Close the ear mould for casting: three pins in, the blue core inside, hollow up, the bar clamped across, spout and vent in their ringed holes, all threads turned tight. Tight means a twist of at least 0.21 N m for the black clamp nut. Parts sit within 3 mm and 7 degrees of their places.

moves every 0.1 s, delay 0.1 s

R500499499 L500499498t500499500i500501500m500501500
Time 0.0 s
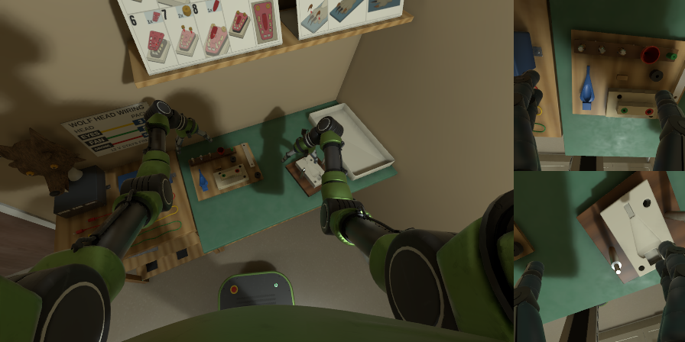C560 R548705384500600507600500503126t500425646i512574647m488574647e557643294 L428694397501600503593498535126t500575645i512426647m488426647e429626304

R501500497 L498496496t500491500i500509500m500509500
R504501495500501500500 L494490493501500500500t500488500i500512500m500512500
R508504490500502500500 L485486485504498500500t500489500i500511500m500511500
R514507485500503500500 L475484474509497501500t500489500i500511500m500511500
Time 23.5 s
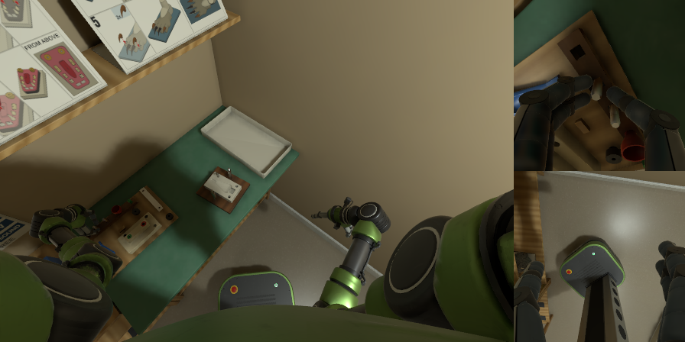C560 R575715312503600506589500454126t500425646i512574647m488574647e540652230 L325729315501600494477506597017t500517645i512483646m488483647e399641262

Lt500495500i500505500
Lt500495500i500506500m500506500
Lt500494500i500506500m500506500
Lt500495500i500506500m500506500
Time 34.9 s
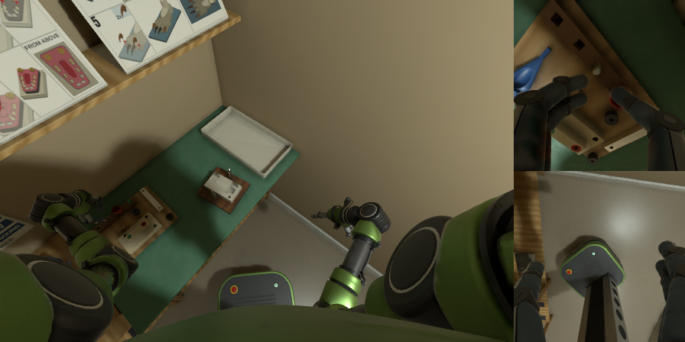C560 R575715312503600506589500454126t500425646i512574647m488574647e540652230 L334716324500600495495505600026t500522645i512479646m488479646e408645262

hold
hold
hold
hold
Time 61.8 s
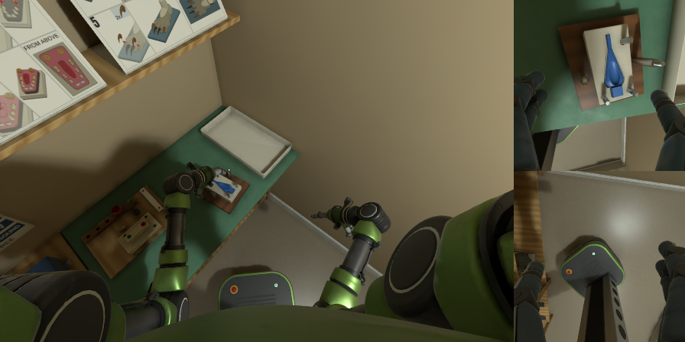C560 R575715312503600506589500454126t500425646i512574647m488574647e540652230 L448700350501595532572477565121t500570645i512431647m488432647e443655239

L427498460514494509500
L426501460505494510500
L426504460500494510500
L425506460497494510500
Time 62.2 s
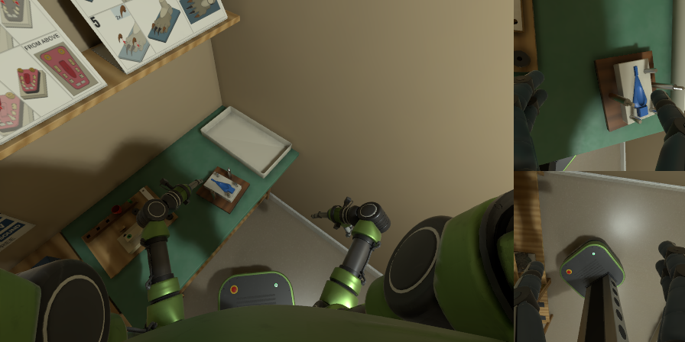C560 R575715312503600506589500454126t500425646i512574647m488574647e540652230 L426699339491588547571472565121t500570645i512431646m488432647e449653222

L426509459496494510500
L426511460494494508500
L426514461486495504500
L426516463478495497500
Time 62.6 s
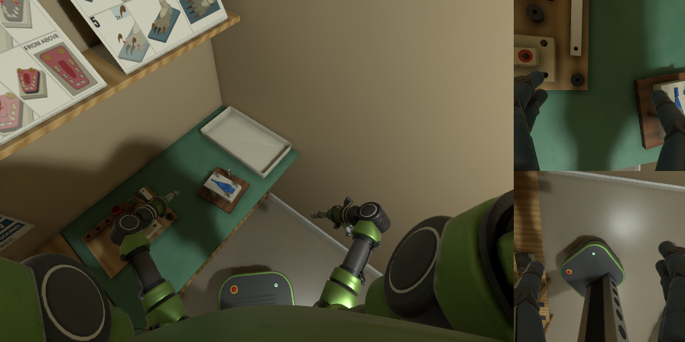C560 R575715312503600506589500454126t500425646i512574647m488574647e540652230 L403702327481588543569481570122t500570645i512431646m488432647e455653222

L427520465471496489500
L429524467468497483500
L438528471472498483500
L451530475478499486500
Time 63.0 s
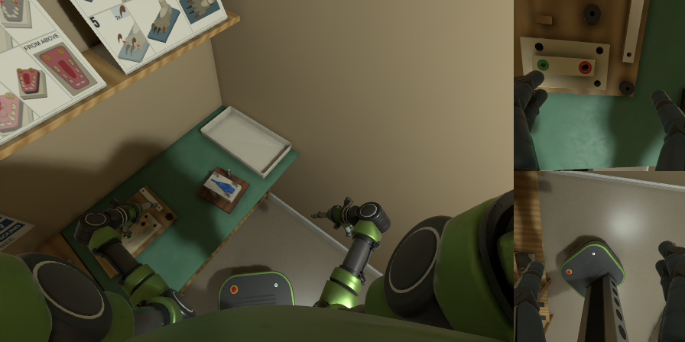C560 R575715312503600506589500454126t500425646i512574647m488574647e539652230 L381709316490598516565494576122t500570645i512431646m488432647e445655237

L468528482486499491500
L483524489
L493515494
hold
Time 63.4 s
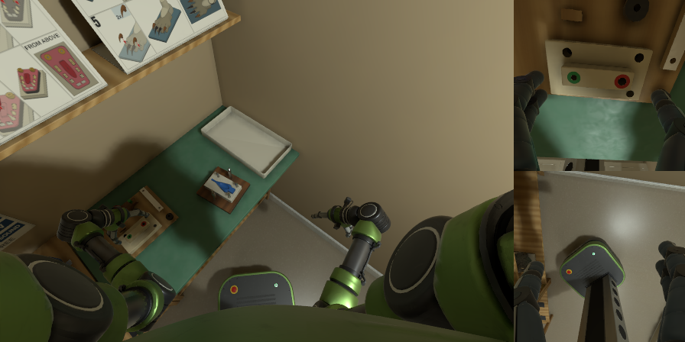C560 R575715312503600506589500454126t500425646i512574647m488574647e540652230 L371718310500600501564499577122t500570645i512431646m488432647e432654247

L500502499500500500500
hold
hold
hold
hold
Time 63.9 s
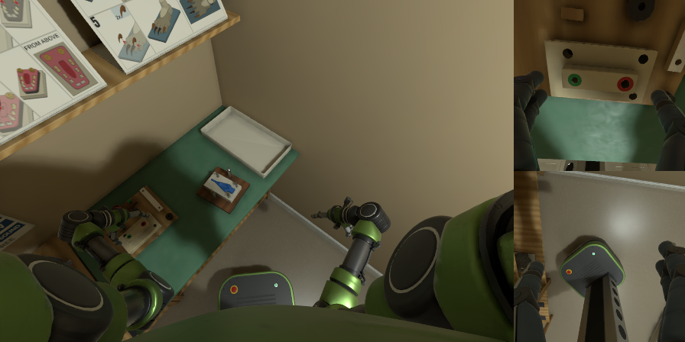C560 R575715312503600506589500454126t500425646i512574647m488574647e540652230 L371719310500600500564500577122t500570645i512431646m488432647e430654248

hold
L502499499
hold
hold
hold
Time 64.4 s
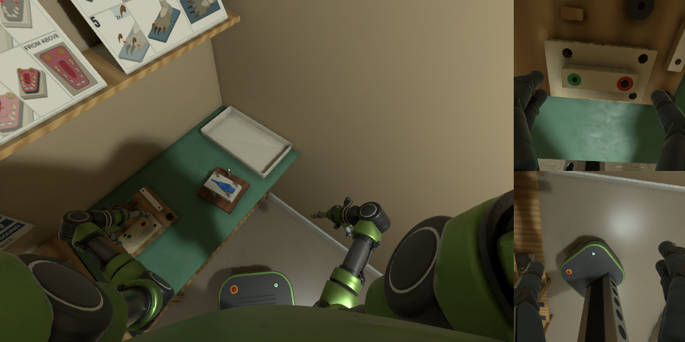C560 R575715312503600506589500454126t500425646i512574647m488574647e540652230 L371719310500600501564500577122t500570645i512431646m488432647e430654247

L501504499t500499500i500501500
L501510499
L501518499
L501522499
L501522499
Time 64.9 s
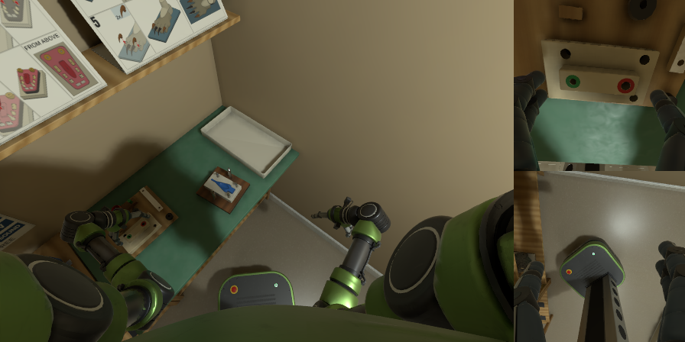C560 R575715312503600506589500454126t500425646i512574647m488574647e540652230 L371721310500600501564500577120t500569645i512432646m488432647e430654248

L501518499
L501511499
hold
hold
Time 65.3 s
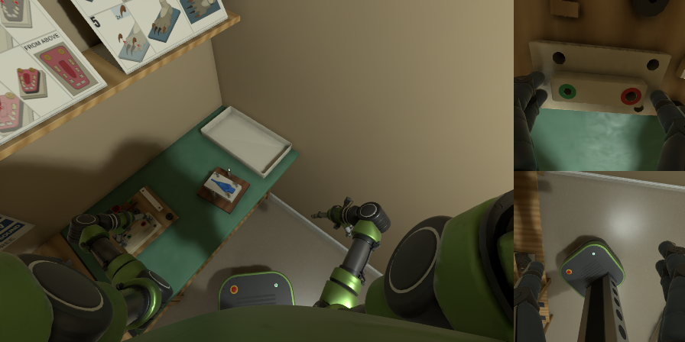C560 R575715312503600506589500454126t500425646i512574647m488574647e540652230 L371728310500600500564500577120t500569645i512432646m488432647e429654248

L500500499
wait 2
Lt500496500i500505500m500504500
Lt500488500i500512500m500512500
Lt500488500i500512500m500512500
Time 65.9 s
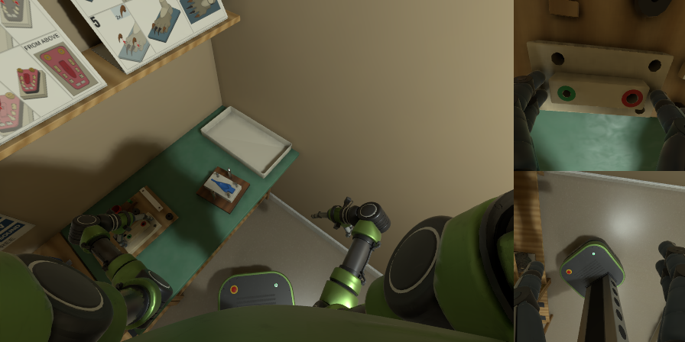C560 R575715312503600506589500454126t500425646i512574647m488574647e540652230 L371728310500600501564500577118t500568645i512433647m488433647e429654248

Lt500495500i500501500m500502500
Lt500494501i500505501m500504501
Lt500483502i500514502m500513502
Lt500472501i500523502m500522502
hold
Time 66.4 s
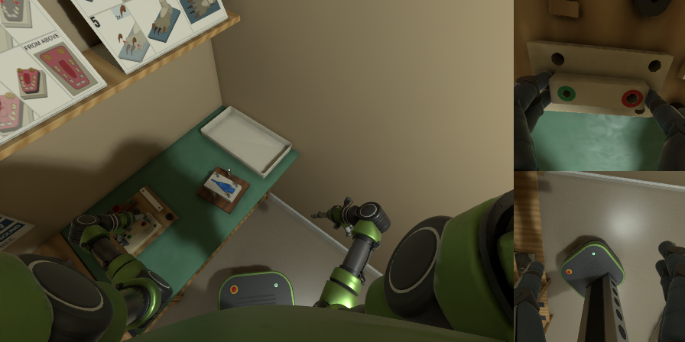C560 R575715312503600506589500454126t500425646i512574647m488574647e540652230 L371728310500600501564500577100t500558646i512441647m488441647e429654248

Lt500471499i500525500m500524500
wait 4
L501491499t500472500i500523501m500522501
L501481500
L501465500
L502452502501500502500
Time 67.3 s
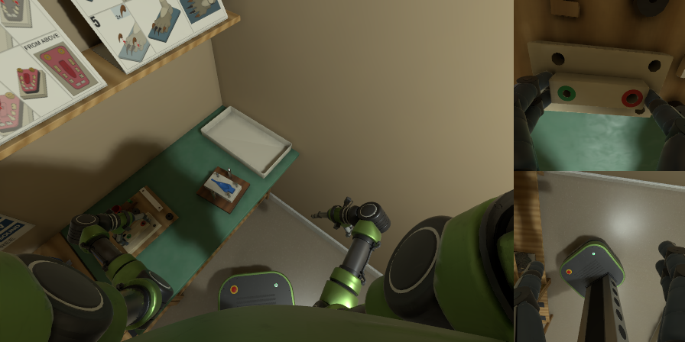C560 R575715312503600506589500454126t500425646i512574647m488574647e540652230 L371726310500600501564500577100t500558645i512441647m488441647e430654248

L508440510508500508500
L515436522516500514500
L524441536525503520500
L532450546528508522500
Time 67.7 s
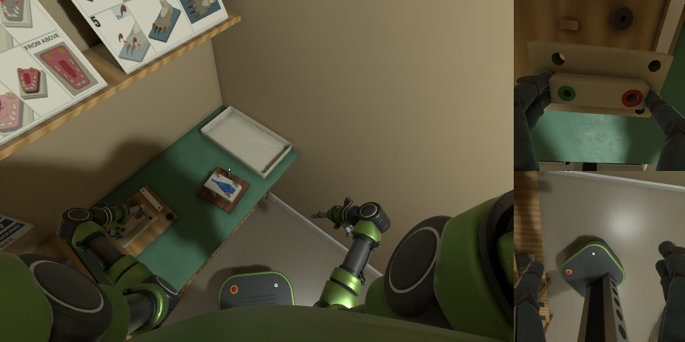C560 R575715312503600506589500454126t500425646i512574647m488574647e540652230 L373709314491599510564498577100t500558646i512441647m488441647e435655245

L539461555524517519500
L543470561516525514500
L547479564507531510500
L550486566502535509500
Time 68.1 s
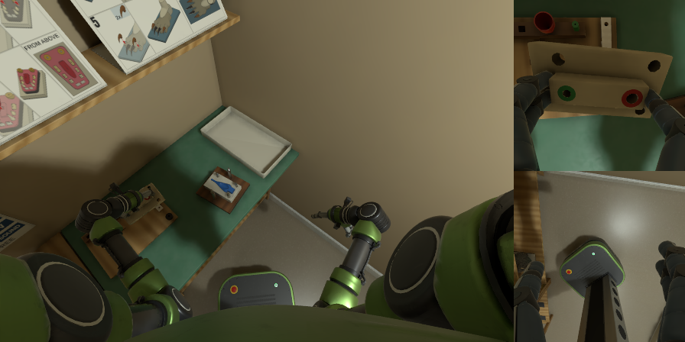C560 R575715312503600506589500454126t500425646i512574647m488574647e540652230 L384698332477591535577495563100t500558646i512441647m488441647e443655239

L554492564499537509500
L558495562499539509500
L563499557499539509500
L567501552498539509500
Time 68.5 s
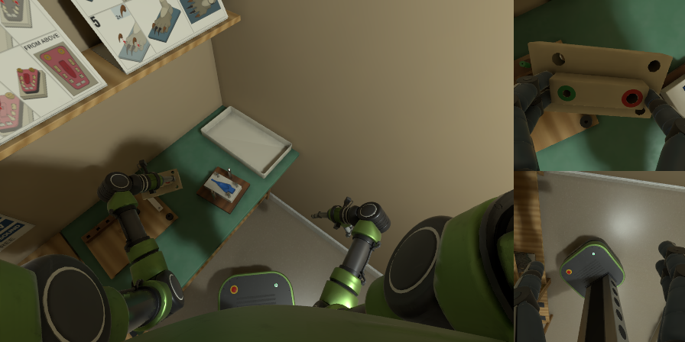C560 R575715312503600506589500454126t500425646i512574647m488574647e540652230 L401696351483589542596504529100t500558646i512441647m488441647e438655247

L571505545497539508500
L574508539493538508500
L573510530486537505500
L572511521478534503500
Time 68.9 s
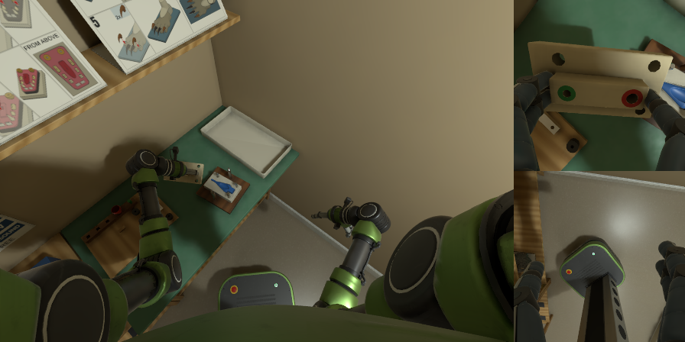C560 R575715312503600506589500454126t500425646i512574647m488574647e540652230 L422698366493590543598513488100t500558645i512441647m488441647e435652260

L571511511470529502500
L570512501467524501500
L564510491471517501500
L555509484478511500500
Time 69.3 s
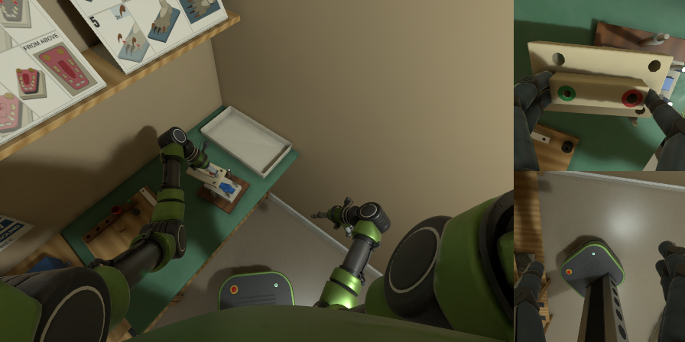C560 R575715312503600506589500454126t500425646i512574647m488574647e540652229 L445703369500599515589507455100t500558645i512441647m488441647e437645280

L540508482
L525508485494502500500
L513505490
L505502495
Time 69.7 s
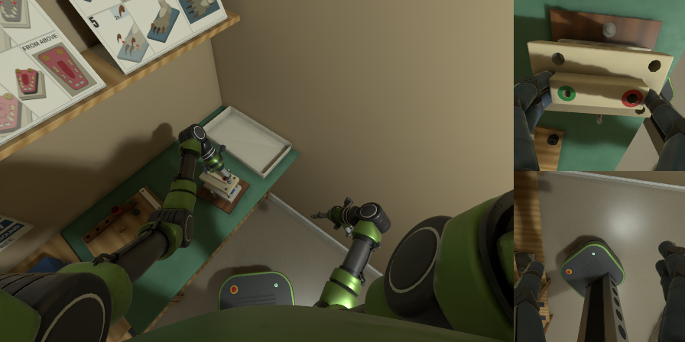C560 R574715312503600506589500454126t500425646i512574647m488574647e539652229 L457707364500600500586500449100t500558646i512441647m488441647e442641287

hold
hold
hold
hold
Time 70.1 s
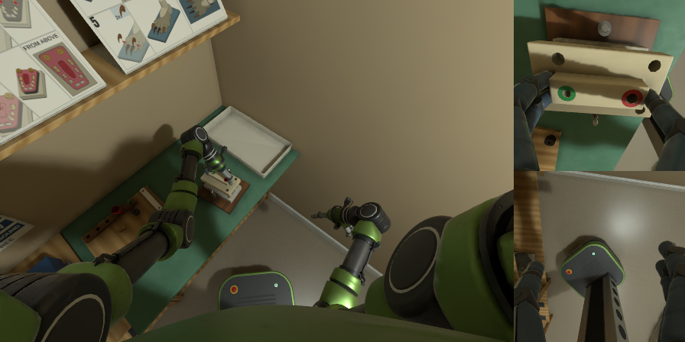C560 R575715312503600506589500454126t500425646i512574647m488574647e540652229 L458708364500600499586499449100t500558646i512441647m488441647e443642287

hold
L500499498
L500501497
L500503497
L500504498
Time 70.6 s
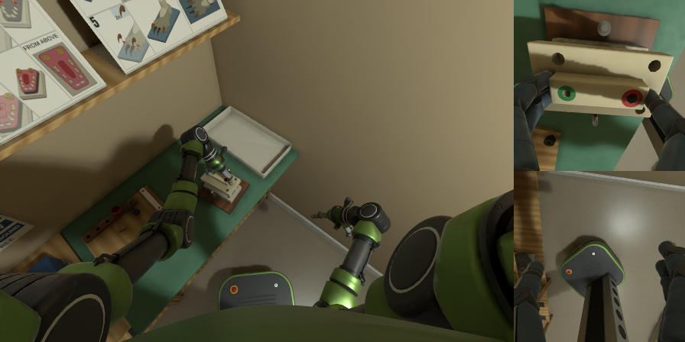C560 R575715312503600506589500454126t500425646i512574647m488574647e539652229 L458708364500600500586500449100t500558646i512441647m488441647e442642287

L500504498
L500504499
L500504499501500500500
L500505499
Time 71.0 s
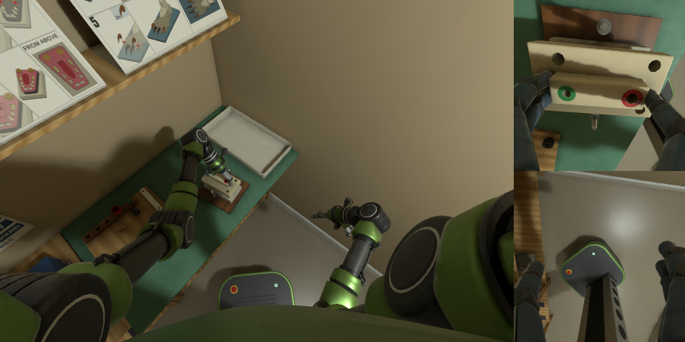C560 R575715312503600506589500454126t500425646i512574647m488574647e539652229 L458710363500600499586499449100t500558646i512441647m488441647e442642287

L500505499
L499505498
L500504499
L500504499
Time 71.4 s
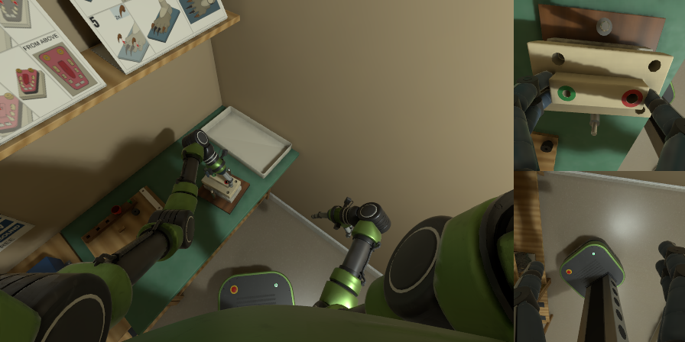C560 R575715312503600506589500454126t500425646i512574647m488574647e539652229 L458713363500600500586500449100t500558646i512441647m488441647e442642287

L500505499
L500505499
L500505499
L500504499
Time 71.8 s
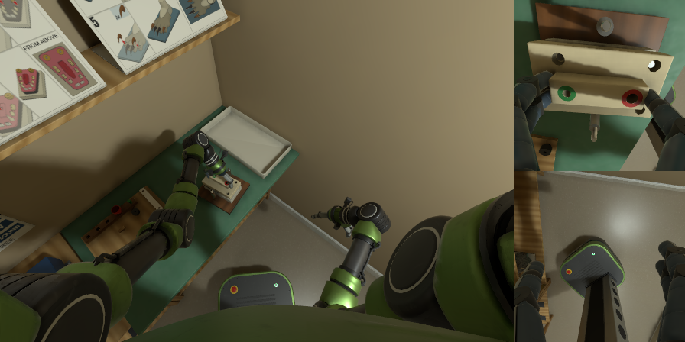C560 R575715312503600506589500454126t500425646i512574647m488574647e539652229 L458715363500600500586500449100t500558646i512441647m488441647e442641287

L500505499
L500504499
L500505499
L500504498
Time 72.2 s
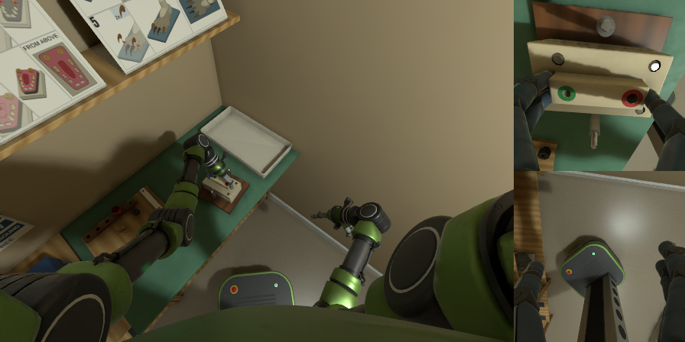C560 R575715312503600506589500454126t500425646i512574647m488574647e539652229 L458717363500600500586500449100t500558646i512441647m488441647e442641288

L500502499
hold
hold
hold
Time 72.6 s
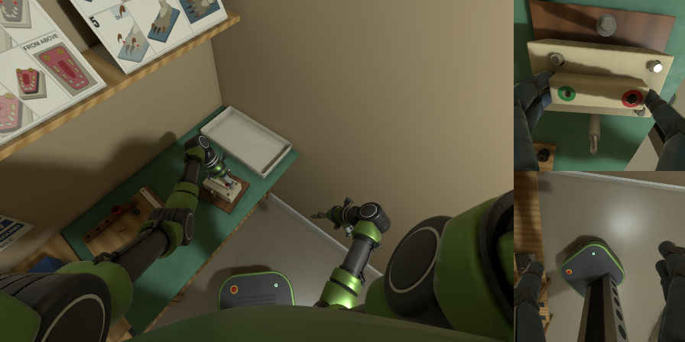C560 R575715312503600506589500454126t500425646i512574647m488574647e539652229 L458719363500600500586500449100t500558645i512441647m488441647e442641289

L500501499t500480501i500517501m500516501
Lt500493501i500506501m500505501
Lt500501500i500499500m500499500
Lt500502500i500498500m500498500
Lt500503500i500497500m500497500
Lt500504500i500496500m500496500
Lt500510500i500492500m500492500
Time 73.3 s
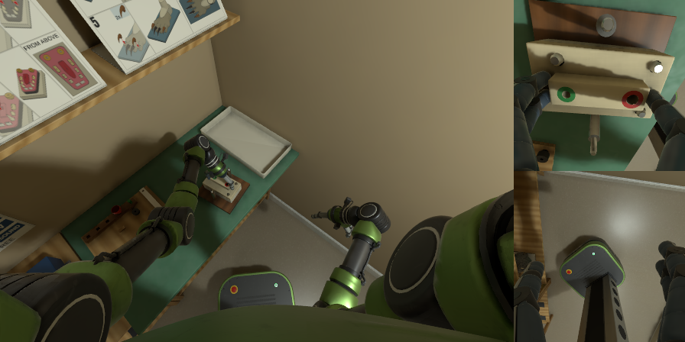C560 R575715312503600506589500454126t500425646i512574647m488574647e539652230 L458719364500600500586500449107t500562645i512438646m488438647e442641289

Lt500508500i500494500m500494500
hold
hold
L500498499
L500494499
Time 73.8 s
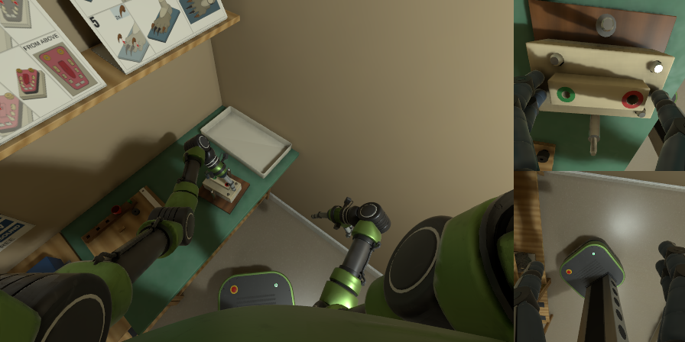C560 R575715312503600506589500454126t500425646i512574647m488574647e539652230 L458719363500600500586500449123t500571645i512431646m488431647e442641289

L500489499
L500482499
L500478499
L500478499
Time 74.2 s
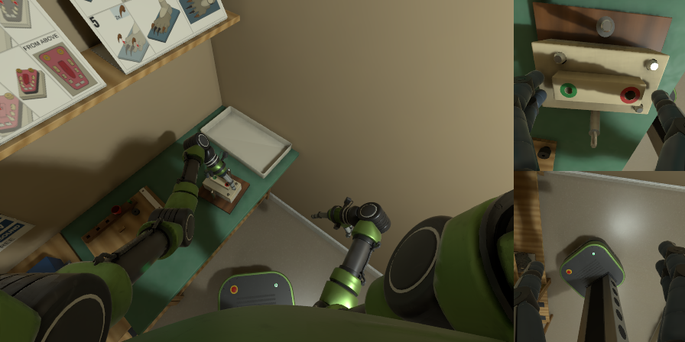C560 R575715312503600506589500454126t500425646i512574647m488574647e539652229 L458716363500600500586500449123t500571645i512431646m488431647e442641288

L499482498
L499488498
hold
L500497499
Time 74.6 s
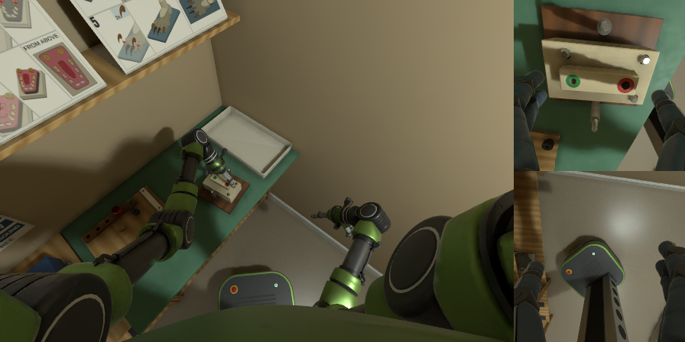C560 R575715312503600506589500454126t500425646i512574647m488574647e539652230 L458710363500600500586500449123t500571645i512431646m488431647e442642287

hold
hold
L496493498501500500500t500491500i500509500m500509500
L489487497503499499500t500487500i500513500m500512500
L475484494510495499500t500488500i500512500m500512500
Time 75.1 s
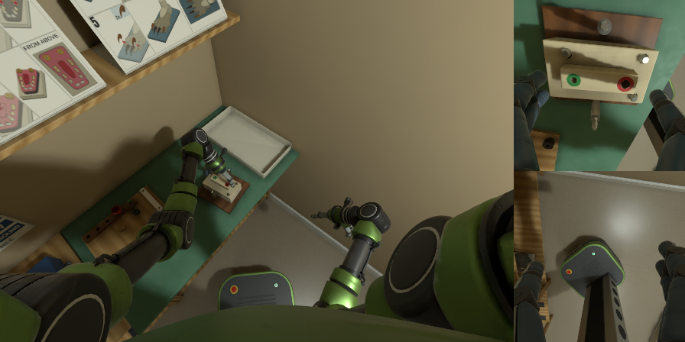C560 R575715312503600506589500454126t500425646i512574647m488574647e539652229 L457709363500600501586500449112t500565646i512436647m488436647e442642286

L462485491517491498500t500488500i500512500m500511500
L451489487526484498500t500488500i500512500m500512500
L443492485531478498500t500488500i500512500m500512500
L435496484529471497500t500488500i500512500m500512500
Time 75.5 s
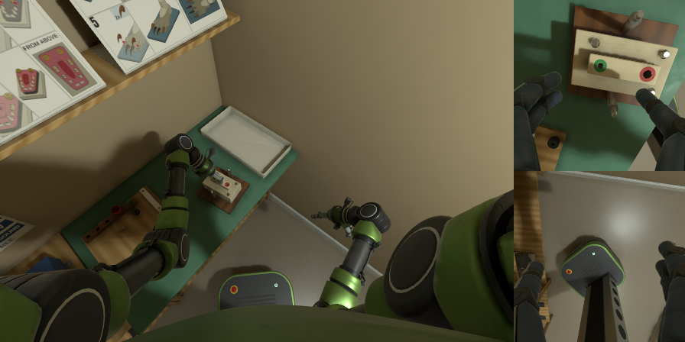C560 R575715312503600506589500454126t500425646i512574647m488574647e539652229 L446705362502598519591507458081t500550646i512452647m488451647e439648275

L428499484524465496500t500488500i500512500m500512500
L421502484516460494500t500488500i500512500m500512500
L417506485509457493500t500488500i500512500m500512500
L415509485505456491500t500499500i500501500m500501500
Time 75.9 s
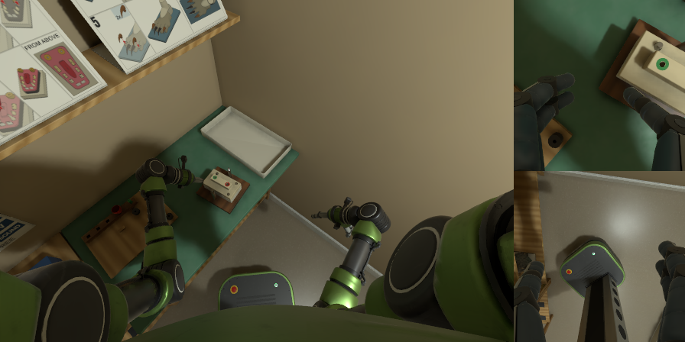C560 R575715312503600506589500454126t500425646i512574647m488574647e540652230 L424705358495591542600508496052t500535646i512466647m488465647e437654256

L415513485503456490500t500495499i500504499m500504499
L417516485498457489500t500496500i500504500m500504500
L421518486491459487500t500495500m500505500
L429520489482463485500i500504500m500504500
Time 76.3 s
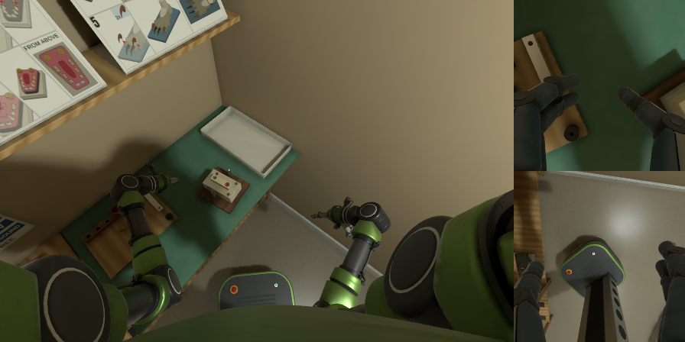C560 R575715312503600506589500454126t500425646i512574647m488574647e540652230 L397709354486591538591497541041t500529645i512471646m488470646e435654251

L438524492475469483500t500494499i500504499m500504499
L448529494474476484500t500499500i500501500m500502500
L458532495476483486500
L472531495484489491500
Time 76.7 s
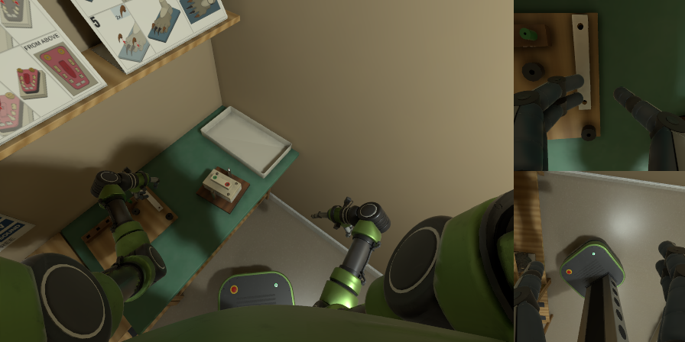C560 R575715312503600506589500454126t500425646i512574647m488574647e540652230 L378717351494599512572496569034t500525645i512474646m488474646e424650263

L484525496491494495500
L494516496
L499508498
hold
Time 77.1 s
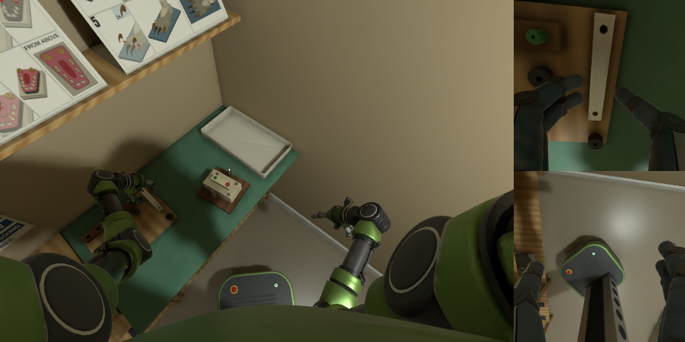C560 R575715312503600506589500454126t500425646i512574647m488574647e540652230 L373725349500600500566500575036t500527645i512474646m488474646e415644272

hold
hold
L500499500
hold
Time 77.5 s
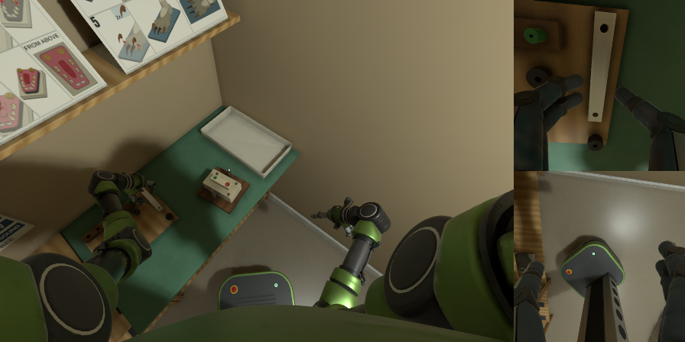C560 R575715312503600506589500454126t500425646i512574647m488574647e540652230 L373726350500600500566500575036t500527645i512474646m488474646e414644273

hold
hold
L500498499
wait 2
L500504499t500499500i500501500m500501500
L501510498t500494498i500504499m500504499
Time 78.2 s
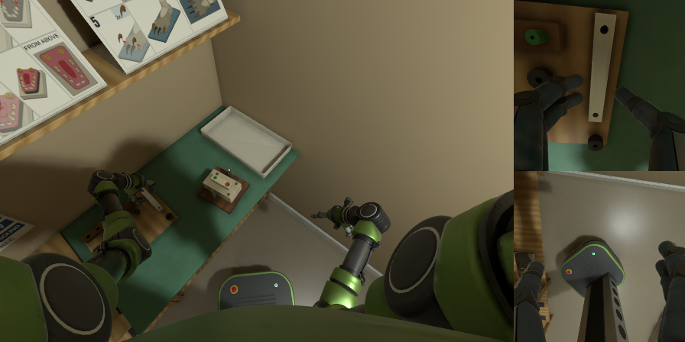C560 R575715312503600506589500454126t500425646i512574647m488574647e540652230 L373726350500600500566500575036t500527645i512474646m488474646e414644273

L501518498499501500500t500499500i500501500m500501500
L501522498t500494499i500505499m500505499
L501522498t500500501i500502501m500501501
L501518499t500497500i500502500m500502500
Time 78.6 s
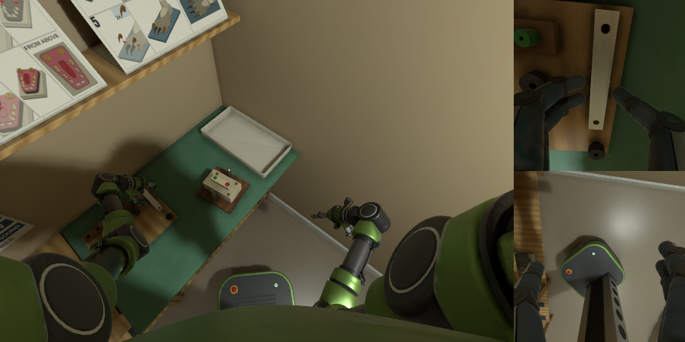C560 R575715312503600506589500454126t500425646i512574647m488574647e540652230 L373731349500600499567500574028t500522645i512477646m488477646e412642275

L501511499t500502501i500500501m500499501
hold
hold
hold
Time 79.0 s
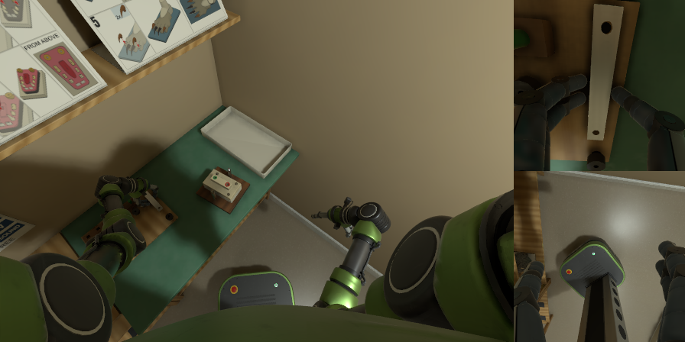C560 R575715312503600506589500454126t500425646i512574647m488574647e540652230 L373735349500600499567500574029t500523646i512478647m488477647e411641277

hold
Lt500495500i500506500m500506500
hold
Lt500495500i500506500m500506500
Lt500501500i500501500m500506500
Lt500496499i500504499m500503499
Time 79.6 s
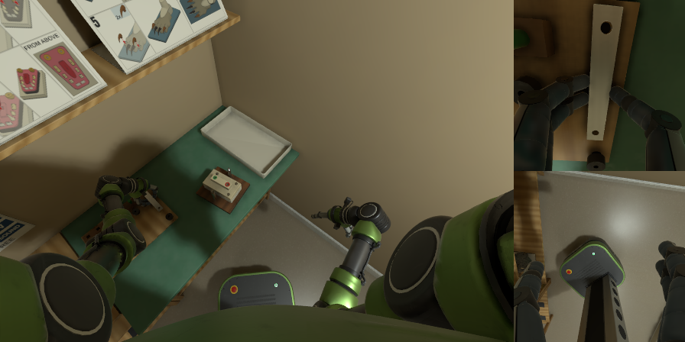C560 R575715312503600506589500454126t500425646i512574647m488574647e540652230 L373735349500600499567500574022t500520646i512482647m488482648e411641277

Lt500490496i500508497m500507497
Lt500484494i500512496m500510496
L501499499t500484493i500512495m500511495
Lt500485494
Li500513495m500512495
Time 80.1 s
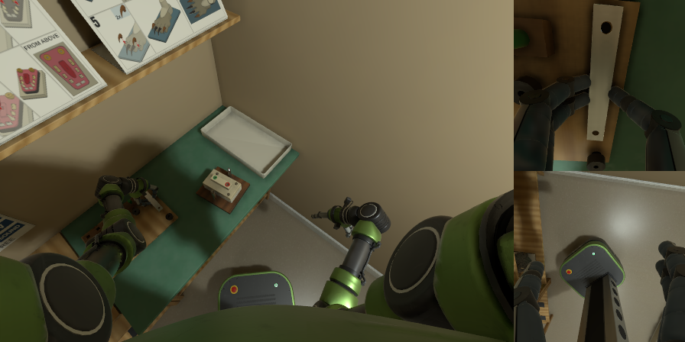C560 R575715312503600506589500454126t500425646i512574647m488574647e540652230 L373735349500600499567500574019t500518645i512483647m488483647e411641277

Lm500512496
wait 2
L501490499
L500481501501500501500
L498471512503501503500
